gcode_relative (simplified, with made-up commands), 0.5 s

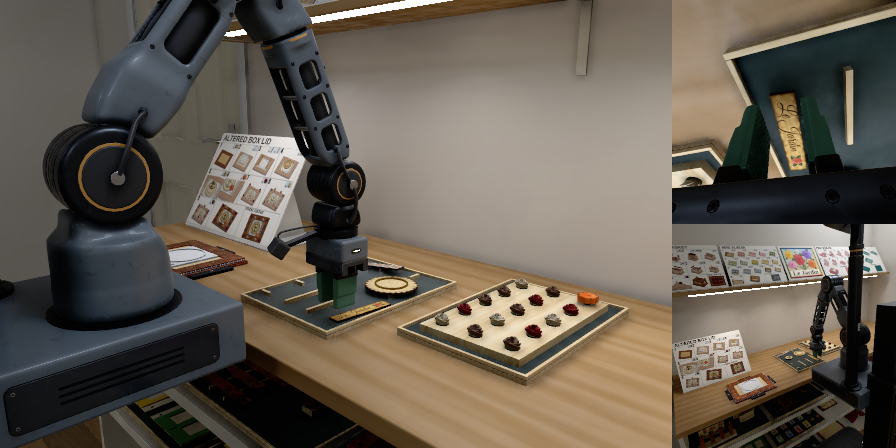R 397 -40 851, -1 1 -100, 7 100 0, 29. Base. Camera -180 -663 1165, 66 71 -22, 73 -68 -1

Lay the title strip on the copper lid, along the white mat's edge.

G91 G1 X0.3 Y-1.2 Z-4.0 A0.0 B-0.4 C-0.1 S28.7
